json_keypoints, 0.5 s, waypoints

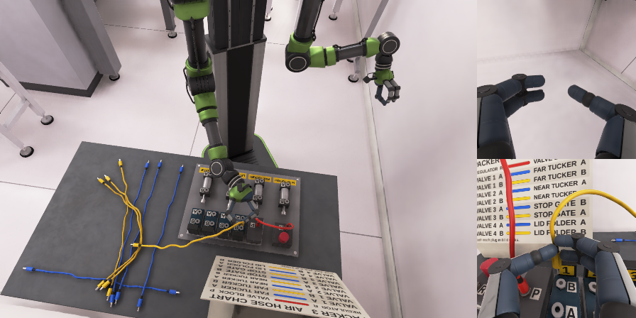R 597 -262 143, 94 -35 -5, -35 -94 -1, 0, tips 0 -8 127, 12 6 132, -12 11 130. L 384 479 244, 87 -17 -47, -44 21 -88, 31, tips 0 24 129, 12 -24 130, -12 -24 130. Base. Camera 846 -403 1073, -46 21 -86, 38 92 2
{"right": {"points": [485.2, -219.8, 148.6, 600.9, -252.3, 142.8, 593.9, -271.1, 142.7], "thumb": [0.0, -7.5, 126.9], "index": [11.5, 5.7, 131.5], "middle": [-11.5, 10.7, 129.5]}, "left": {"points": [280.4, 499.0, 300.5, 373.3, 484.4, 221.8, 395.4, 473.7, 266.2], "thumb": [0.0, 24.2, 129.4], "index": [11.5, -23.5, 130.2], "middle": [-11.5, -23.5, 130.2]}, "base": [0.0, 0.0, 0.000]}

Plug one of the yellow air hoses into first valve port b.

{"right": {"points": [483.4, -220.8, 122.3, 599.1, -253.5, 117.4, 592.1, -272.3, 117.6], "thumb": [0.0, 4.5, 119.3], "index": [11.5, -7.2, 122.6], "middle": [-11.5, 1.3, 124.1]}, "left": {"points": [280.3, 498.9, 300.6, 373.1, 484.3, 221.7, 395.4, 473.6, 266.5], "thumb": [0.0, 24.4, 129.5], "index": [11.5, -23.7, 129.8], "middle": [-11.5, -23.7, 129.8]}, "base": [0.4, -0.3, 0.000]}
